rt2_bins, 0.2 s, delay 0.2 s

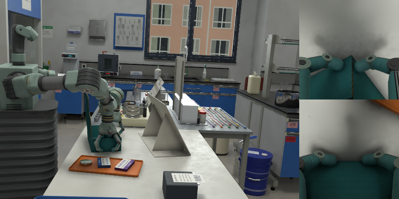R 459 -202 856, -1 -5 -100, -89 46 -2, 51, tips 0 -33 133, 29 17 135, -30 17 134. L 512 13 863, -8 -7 -99, 100 -4 -8, 24, tips 0 19 127, 19 -9 129, -18 -9 130. Base. Camera 279 -1675 1389, 25 95 -17, 97 -25 5

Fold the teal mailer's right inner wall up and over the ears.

0 128 128 128 128 128 128 141 128 128 128 128 127 128 128 128 128 128 128 128 128 130 127 244 128 129 129 128 128 129 129 128 127 128 128 128
